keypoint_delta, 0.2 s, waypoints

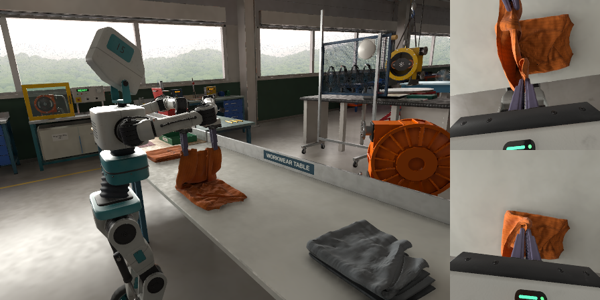R -78 385 1536, 6 100 4, 52 0 -85, 5. L -230 385 1442, 0 100 0, 52 0 -85, 4. Base. Camera 1417, -1 25 97, 100 5 0

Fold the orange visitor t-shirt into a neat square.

R492500518501500496497500505 L495500511498500505502500496 B500500480
